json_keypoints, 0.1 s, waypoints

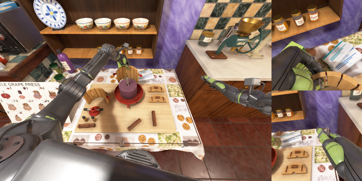R 460 -241 285, 7 67 -74, 99 -10 1, 28, tips 55 104 74, 26 141 100, 5 154 102, -18 145 97, -40 123 85. L 680 208 209, 0 -43 -90, -97 -22 11, 6, tips 15 -35 124, 24 -56 125, 7 -58 125, -10 -42 56, -22 -42 51. Base. Camera 98 15 674, 61 14 -78, 22 -98 0
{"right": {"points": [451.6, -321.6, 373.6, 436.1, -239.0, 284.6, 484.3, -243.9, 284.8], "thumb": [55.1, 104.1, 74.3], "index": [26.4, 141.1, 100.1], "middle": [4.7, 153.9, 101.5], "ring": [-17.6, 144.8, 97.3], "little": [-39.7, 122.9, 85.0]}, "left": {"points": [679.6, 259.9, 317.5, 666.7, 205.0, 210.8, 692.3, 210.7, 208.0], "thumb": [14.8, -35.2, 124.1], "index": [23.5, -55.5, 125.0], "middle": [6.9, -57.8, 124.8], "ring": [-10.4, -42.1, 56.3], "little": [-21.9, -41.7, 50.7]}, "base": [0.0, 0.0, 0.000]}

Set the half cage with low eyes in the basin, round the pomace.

{"right": {"points": [451.4, -321.5, 373.8, 436.1, -238.8, 284.8, 484.3, -243.7, 285.1], "index": [26.4, 143.6, 96.1], "middle": [4.8, 153.8, 101.5], "ring": [-17.9, 143.9, 97.9], "little": [-39.6, 122.8, 84.8]}, "left": {"points": [678.2, 257.0, 314.0, 667.2, 202.5, 207.2, 686.7, 206.4, 205.0], "thumb": [20.2, -59.3, 114.0], "index": [21.7, -45.2, 120.8], "middle": [5.8, -47.0, 119.8], "ring": [-10.6, -42.3, 56.2], "little": [-21.2, -40.9, 51.3]}, "base": [0.2, 0.1, 0.000]}
